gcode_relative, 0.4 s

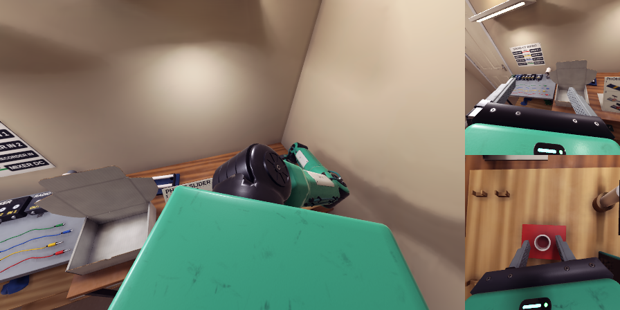R -103 -728 63, 31 27 -91, 66 -75 0, 54. L 482 193 650, 72 -64 -27, -69 -61 -40, 110. Base. Head -78 45. Camera 68 -81 851, 15 -69 -71, -98 -21 0

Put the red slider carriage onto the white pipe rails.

T1 G91 G1 X-0.5 Y0.2 Z-10.1
T2 G91 G1 X0.2 Y-0.5 Z0.0
